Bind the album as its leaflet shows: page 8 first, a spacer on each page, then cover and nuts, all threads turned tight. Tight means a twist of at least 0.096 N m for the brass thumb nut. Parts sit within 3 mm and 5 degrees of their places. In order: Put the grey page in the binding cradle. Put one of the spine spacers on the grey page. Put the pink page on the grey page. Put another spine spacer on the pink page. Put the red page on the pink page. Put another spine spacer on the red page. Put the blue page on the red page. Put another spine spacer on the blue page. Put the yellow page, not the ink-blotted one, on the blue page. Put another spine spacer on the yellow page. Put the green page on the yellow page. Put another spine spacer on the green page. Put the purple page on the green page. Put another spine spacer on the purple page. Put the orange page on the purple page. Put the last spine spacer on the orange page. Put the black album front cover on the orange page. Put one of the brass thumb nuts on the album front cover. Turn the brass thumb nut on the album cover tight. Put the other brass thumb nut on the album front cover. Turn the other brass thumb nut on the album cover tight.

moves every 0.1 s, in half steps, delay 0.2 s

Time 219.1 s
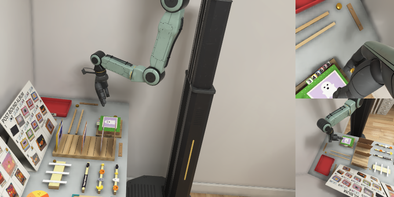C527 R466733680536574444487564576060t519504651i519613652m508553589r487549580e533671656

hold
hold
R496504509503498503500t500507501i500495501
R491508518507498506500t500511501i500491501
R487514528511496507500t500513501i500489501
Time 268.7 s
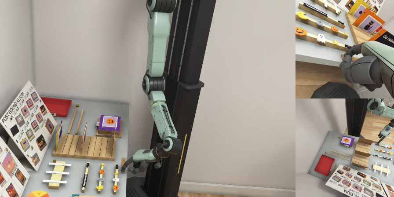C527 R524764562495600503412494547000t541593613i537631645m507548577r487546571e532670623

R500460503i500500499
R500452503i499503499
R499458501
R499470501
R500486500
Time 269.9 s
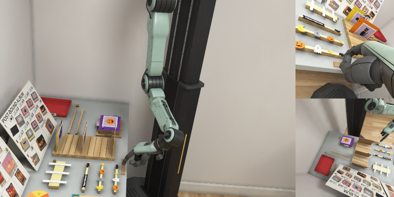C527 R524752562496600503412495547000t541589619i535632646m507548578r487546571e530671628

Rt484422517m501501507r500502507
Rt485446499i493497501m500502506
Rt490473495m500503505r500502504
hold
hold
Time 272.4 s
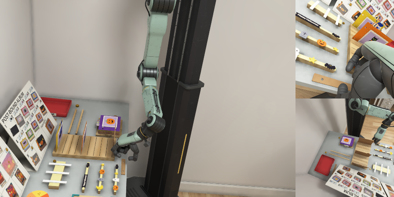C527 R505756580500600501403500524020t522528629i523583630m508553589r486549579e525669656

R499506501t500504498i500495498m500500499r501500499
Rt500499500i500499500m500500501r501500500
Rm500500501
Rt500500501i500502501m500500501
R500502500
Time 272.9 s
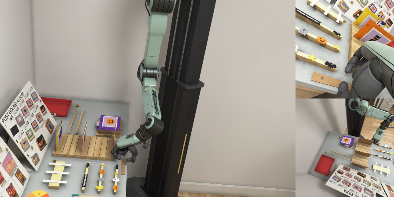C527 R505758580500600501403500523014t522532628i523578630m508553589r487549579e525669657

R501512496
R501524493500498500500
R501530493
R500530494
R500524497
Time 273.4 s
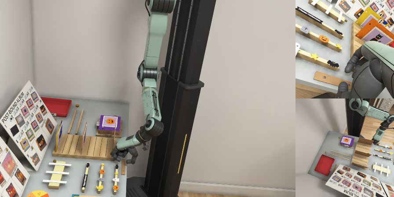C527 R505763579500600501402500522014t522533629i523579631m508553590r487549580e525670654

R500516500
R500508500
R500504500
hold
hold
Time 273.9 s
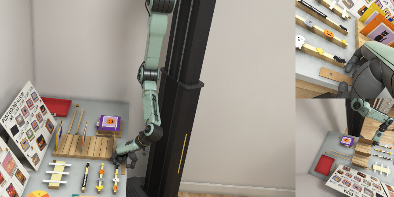C527 R505767579500600500402500522014t522533629i523579630m508553590r487549580e526670652

Rt500502500i500499500
Rt500505500i500495500
hold
R500500500i500496501
Ri500496501
Rt500501500i501496501
Rt500502500i501495500
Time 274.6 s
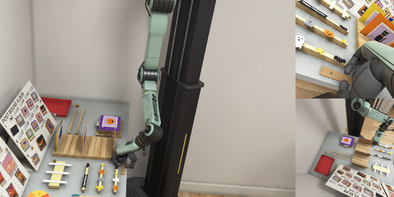C527 R505767579500600500402500522006t522538629i524574630m508553590r487549580e526670652

Rt500498500i500499500
Rt500501499i500498499m500500499r500500499
Rt500503498i500496498m500500496r500500497
Rt501507497i501494497r500500496
Rm500500496
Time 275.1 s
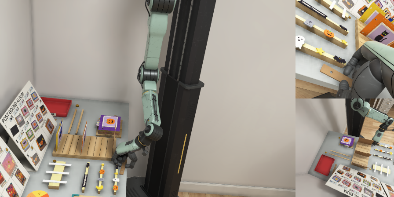C527 R505767579500600500402500522005t522537629i524571631m508553587r487549578e526670652

Rm500500496r500500497
Rm500500496r500500497
Rm500500496r500500497
R500500500m500500496r500500497
R500490500m500500496r500501497
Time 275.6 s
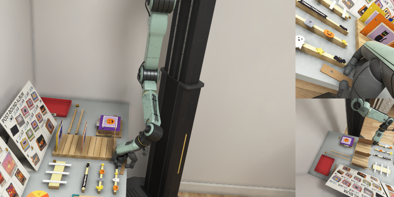C527 R505767579500600500402500522005t522538629i524571630m508553582r487549573e526670652

R501474501
R501454501m500501497r500501497
R500434500
R499410499
R499394499r499502499
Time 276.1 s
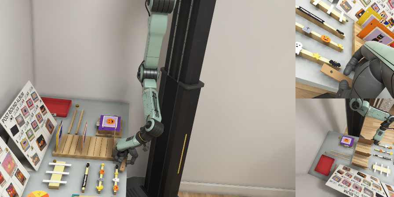C527 R505754579500600500402500522006t522538629i524571631m508554576r487550569e525669656

R500392500500500500500
R500402500
R500426500
R500452500
R499476499
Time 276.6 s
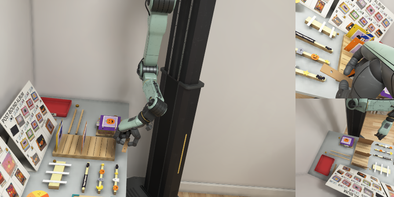C527 R505730579500600500402500522006t522538629i524571630m508554576r486552568e524668662

hold
hold
hold
hold
B498500495
B496500485
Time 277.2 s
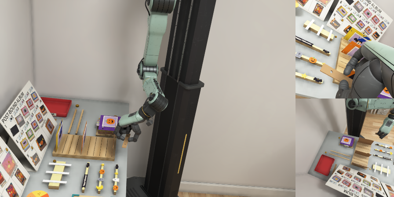C527 R505727579500600500402500522006t522538629i524571631m508554576r486552568e524668661

B493500473
B489500463
R500500503 B487501454
B485501447
B484501444
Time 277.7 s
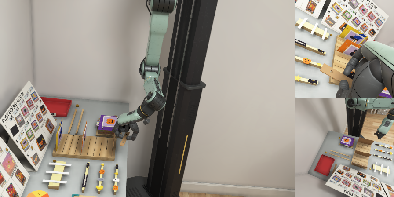C527 R502727584500600500405500531006t522538629i524571630m508554576r486552568e530668666

B483501441
B482501439
B483501440
B484501444
B485501449
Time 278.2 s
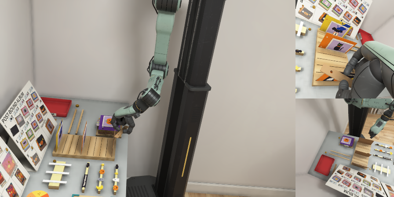C527 R498727600500600500414500551006t522538629i524571630m508554576r486552568e544668673

R498500499 B487501457
B490500466
B493500476
B496500485
R500500498
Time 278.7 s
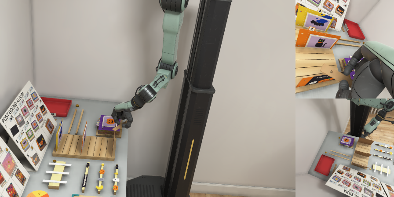C527 R497727612500600500424500565006t522538629i524571630m508554576r486552568e554668676

hold
hold
hold
hold
R483492496500492500500
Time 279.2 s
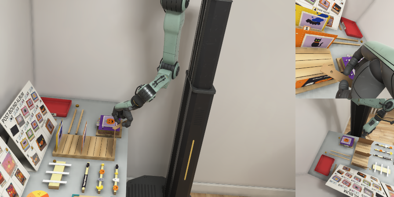C527 R497727613500600500425500566006t522538629i524571630m508554576r486552568e554668676

R461484490500484500500
R436474482500476502500
R417464478499468504500
R403458474501460504500
R398456473501456504500
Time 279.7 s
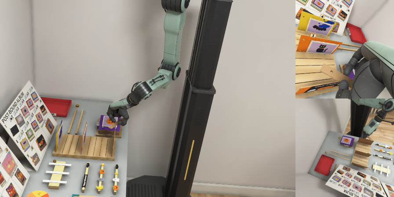C527 R486722610500600500416500555006t522538629i524571630m508554576r486552568e556669671

R402460478499454506500
R413464487499452506500
R434472500499452506500
R454482509499452506500
R469490515499454506500
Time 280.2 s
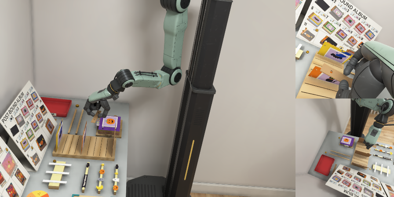C527 R461712604499600500401499514006t522538629i524571630m508554576r486552568e556670661

R481496518497456505500
R487500519497458505500
R488500522497460503500
R488500522497460503500
R488500522497458503500
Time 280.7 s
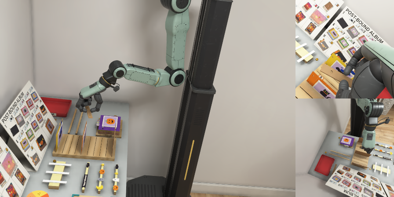C527 R454710609496600496406495467006t522538629i524571630m508554576r486552568e561670658

R488500522498456501500
R488500522498456501500
R494504525498454501500
R503514532498450501500
R515528541498450501500
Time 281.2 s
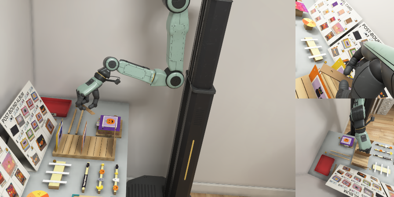C527 R451710615496600492425492435006t522538629i524571630m508554576r486552568e556671653

R535548552498452500500
R553564560500454500500
R563574561500462500500
R568578560500468498500
R570580560501468496500
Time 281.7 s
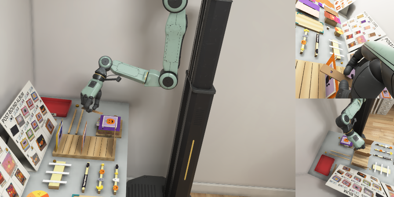C527 R460722628498599489462489408006t522538629i524571630m508554576r486552568e553671650

R568578558501468496500
R560574550500472498500
R547568536502480499500
R527556517503488497500
R511538505
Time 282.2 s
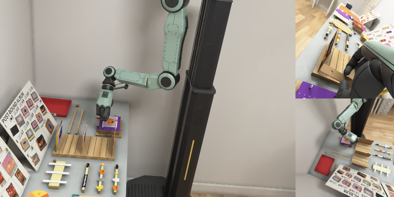C527 R478745644501599486489486402006t522538629i524571630m508554576r486552568e551671649

R504518499
hold
hold
R500500500502500500500
hold
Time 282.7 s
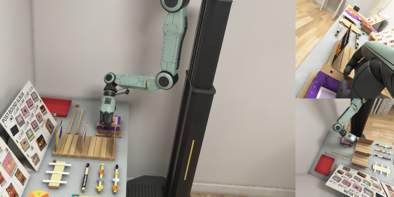C527 R480750644503599487492488401006t522538629i524571630m508554576r486552568e550671649

R500502502
R499508504501500504500
R499512506500500508500
R500510502
R500508500
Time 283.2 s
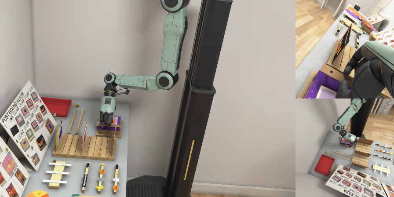C527 R479751645501599488492488401006t522538629i524571630m508554576r486552568e551671649

R500504498
R499502498500498500500t499506497i501493497m500500499
R499504496
R501504496500498500500
R501504496500496500500
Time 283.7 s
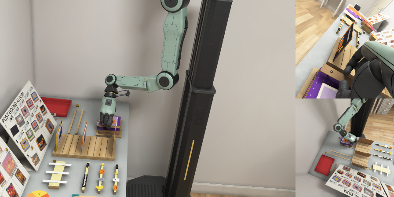C527 R479753644499599488493488401006t522537629i524571630m508554576r486552568e550671649

hold
R500504500500502500500
R499504504
hold
R500500502
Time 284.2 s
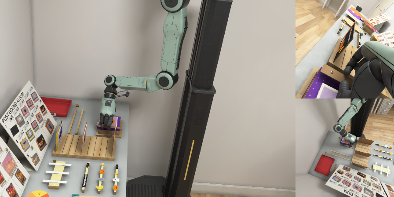C527 R479754644500599488494488401006t521537629i524571630m508554575r486552568e550671649

hold
hold
R500502502
R500504500
R502506500
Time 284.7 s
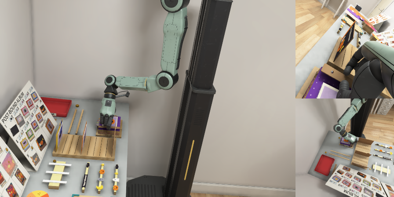C527 R479754644500599488494488401006t521537629i524571631m508554575r486552568e550671649

R502508500
R502506500
hold
Rt501507498
hold
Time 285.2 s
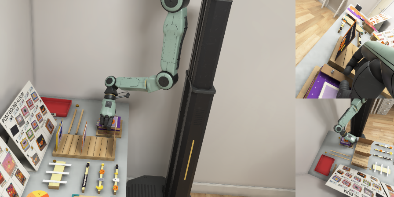C527 R480755644499599488493488401006t521537629i524571631m508554575r486552568e550671649

hold
hold
R500502500t501505498i501495498
R500504500t500501499i500499499
Rt500499500i500501500
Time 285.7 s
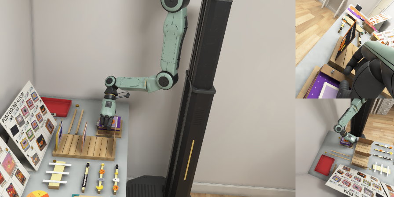C527 R480756644500599488494488401006t521537629i524571631m508554575r486552568e550671649

R500498502
R500486502t500498500i500501500
R499470504500502498500t500498500i500502500
R490454514499506494500t500497500i499505500m500499505r500498504
R475444525497512489500t501499500m500498508r500497507
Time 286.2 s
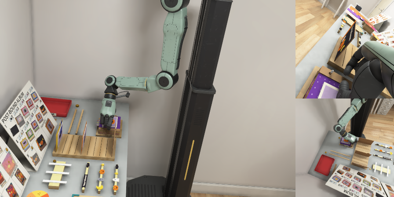C527 R480752645500599488493488401008t521536629i524572631m508554575r486552568e551671649

R455444542495522480500t501501500m500498509r501497508
R439450555495532472500m500500507r500499507
R437458555495532472500m500501506r500500505
R445464548494526476500r500500503
R462474536497520481500
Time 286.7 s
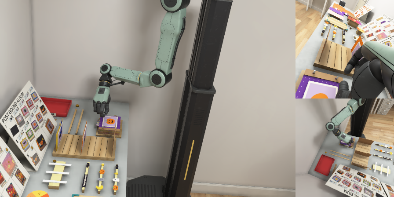C527 R466737657517597481466488407009t522536629i523577631m508552588r486549579e538671656

R476482523499514487500m500500501
R487492511
R497498503
R500500500500500500500
hold
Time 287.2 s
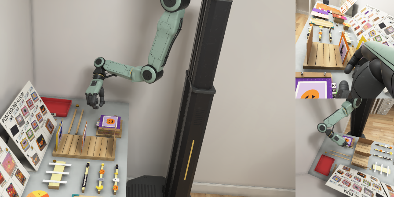C527 R462734662523595478457489410009t522536629i523577631m508552589r487548579e530670660

hold
Rt501497505i499505507
Rt501484515i497519516
Rt502465520i496536518
Rt501460513i498536510
Rt499469504i500527501
Rt496484499
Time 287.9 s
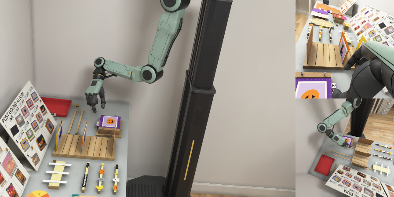C527 R462734662523595478457489410068t524498649i519617650m508552589r487548579e530670660

Rt496493499
hold
Rt499502501i500498501
R499500498499504498500t500506501i500495501
R496500493496510493500t500509501i500492501
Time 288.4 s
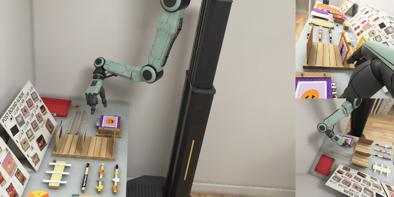C527 R462734662523595478457489410081t520488648i520623649m508552589r487548579e530670660

R492500490495514488500t500511500i500490500
R491502487493518486500t499511500i499490500
R489502485489522485500t499511500i499490500
R488502483488524483500t500510500i500490500
R488502483488526483500t500511500i500489500
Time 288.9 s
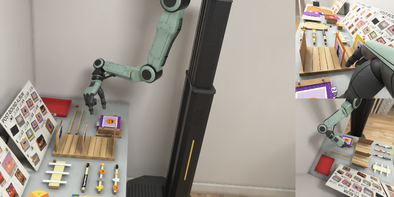C527 R460734658530590468443489418057t519504649i519608650m508552589r487548579e529670661

R488502483486526482500t500511500i500489500
R490502483484526482500t500510500i500489500
R490502483483526484500t500510500i500489500
R490502483483526486500t500509500i500489500
R490504483483526486500t500509500i501489500
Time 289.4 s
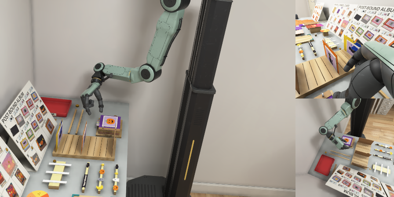C527 R457734652534577446422491438030t519521649i519589650m508552589r487548579e528669662

R492504484483528486500t500509500i501489500
R494504484482528487500t500510500i501489500
R494504484480526489500t500510500i500494500
R492504484480526491500t500511500i501494500
R492504484480526491500t501503499i501495499
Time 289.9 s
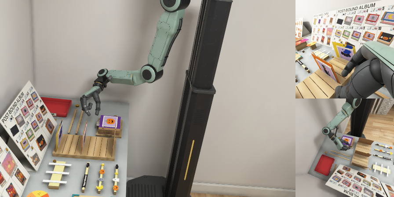C527 R454734647528562427409493459010t519534649i521575650m508552589r487548579e530670661

R492504482478526490500t501511497i502485496m500500497r500500498
R493504480479526493500t500501500i500499500m500500501r500500501
R493504480481526495500t500503499i500498499m500500501r500500501
R494502482481524495500t501509497i501493497m500500498r500501498
R496502484484520496500t500499501i500504501m500500501r500500501
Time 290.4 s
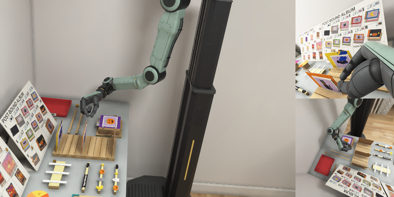C527 R451734641510542410401495487000t520543647i522567649m508552589r487548580e535671658

R497502489488514497500t500501500i500501500m499500500r500500499
R498502491492510498500i500501501m500500496r500500496
R499502496t499497501i499504501m500500501r500500501
R500502498498502500500i499505502m500500502
Rm500500503
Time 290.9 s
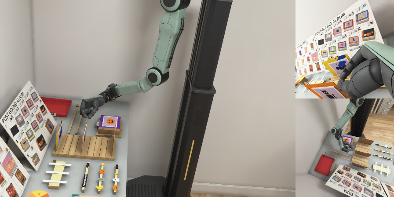C527 R450735638502535406400497497000t520545647i522566649m508552586r487549576e538671656

Rm500500501r500500501
R498498501
hold
R499506494
R503518480
R503524472500500502500
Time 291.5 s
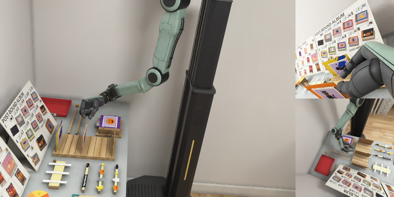C527 R450735638501534406400497497001t519542649i521571650m508552590r487548580e537671656

R501524469
R501518471
R502514474502500500500
R501510478
R501508480500500500500
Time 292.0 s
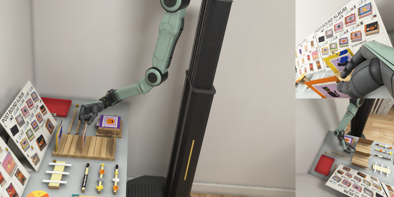C527 R450741630501534406400496497001t519542649i521571650m508552590r487548580e537671656

R501506486
R499502494
hold
hold
hold
